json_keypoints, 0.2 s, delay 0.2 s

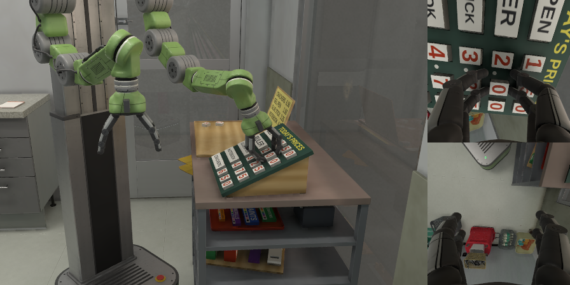R 494 -230 210, 0 0 -100, 61 80 0, 126, tips 18 -74 147, 18 74 147, -18 74 147, -18 -74 147. L 631 206 111, 21 36 -91, 49 76 42, 37, tips 18 27 147, 18 -26 147, -18 -24 146, -18 24 146. Base. Camera 1356 -819 565, -65 69 -32, 73 69 1
{"right": {"points": [494.2, -229.6, 330.0, 449.7, -287.8, 210.1, 538.2, -171.5, 209.9], "thumb": [18.4, -73.8, 146.7], "index": [18.4, 73.7, 146.7], "middle": [-18.4, 73.7, 146.7], "ring": [-18.4, -73.7, 146.7]}, "left": {"points": [605.3, 163.0, 219.9, 645.1, 228.0, 122.9, 616.9, 184.3, 99.0], "thumb": [18.4, 26.9, 146.6], "index": [18.4, -26.3, 146.7], "middle": [-18.4, -23.7, 146.1], "ring": [-18.4, 24.1, 146.0]}, "base": [0.0, 0.0, 0.000]}

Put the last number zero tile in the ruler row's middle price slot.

{"right": {"points": [494.3, -229.5, 330.1, 449.8, -287.7, 210.2, 538.4, -171.4, 210.0]}, "left": {"points": [604.7, 162.5, 221.6, 645.9, 229.9, 125.9, 614.5, 181.3, 99.3], "thumb": [18.4, 29.8, 146.6], "index": [18.4, -30.4, 146.7], "middle": [-18.4, -27.0, 145.5], "ring": [-18.4, 27.6, 145.3]}, "base": [0.0, 0.1, 0.000]}
